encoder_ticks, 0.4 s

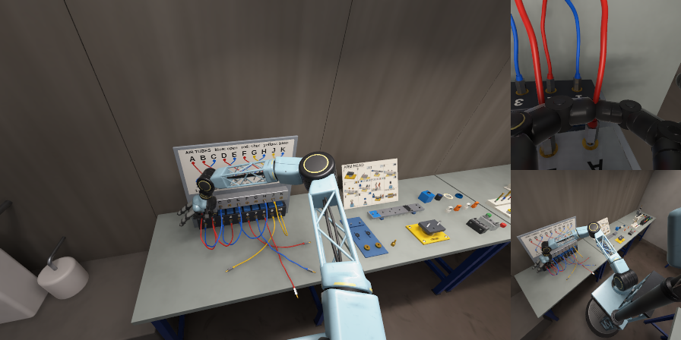R joints 17 74 70 91 -73 54 -27, 766 361 193, 10 26 -96, -10 96 25, 0, tips 0 -11 157, 30 95 176, 0 7 159, -30 109 170. Torso joints 686. Base. Head -9 36. Camera 26 190 1004, 80 -12 -58, -15 -99 0
2242,2891,2846,3080,1215,2665,1740,0,0,-11,157,30,95,176,0,7,159,-30,109,170,686,0,0,2048,1950,2453

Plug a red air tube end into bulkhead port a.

2232,2901,2845,3042,1226,2674,1710,0,0,5,146,30,94,176,0,-18,140,-30,108,170,686,0,0,2048,1948,2453
